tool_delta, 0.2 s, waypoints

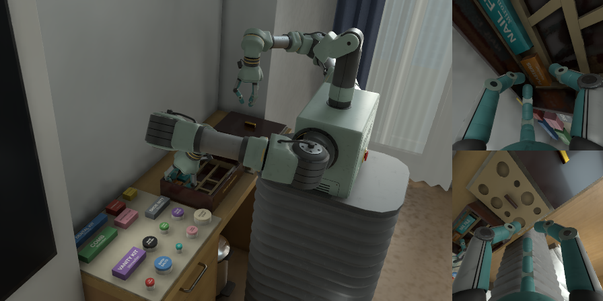R 124 758 1603, 0 100 0, 100 0 -9, 26, tips 0 -21 147, 18 10 147, -18 10 147. L -137 932 1304, -45 86 22, 78 51 -37, 34, tips 0 47 147, 12 -6 147, -12 -7 147. Base. Camera 985, 3 52 85, 100 -5 0

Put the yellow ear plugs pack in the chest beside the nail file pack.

R500500500500500500501t500499500i500500500m500500500 L500497493500500500499t500500500i500500500m500500500 B500500500
